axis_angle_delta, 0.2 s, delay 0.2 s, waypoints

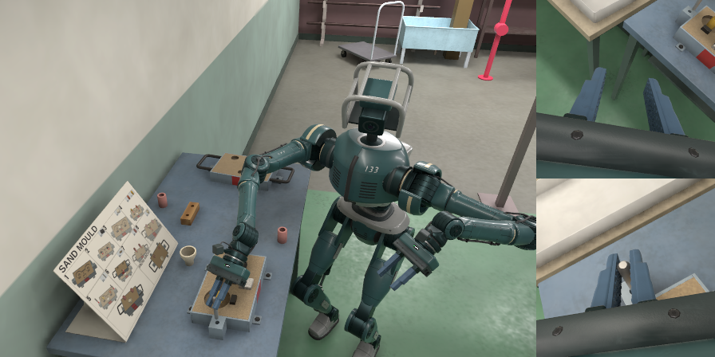R 768 -42 133, 82 17 -54, 20 -98 -1, 11. L 464 314 236, 76 -32 -57, -39 -92 0, 42. Base. Camera 1255 572 1067, -63 -54 -56, -65 76 1

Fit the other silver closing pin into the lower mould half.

right position: 0.5 0.3 -0.1; rotation: -0.75 -0.64 -0.17 0.2; gripper: 0.0
left position: -0.1 0.0 0.0; rotation: 0.14 -0.47 -0.87 0.2
base: 0.0 0.0 0.0
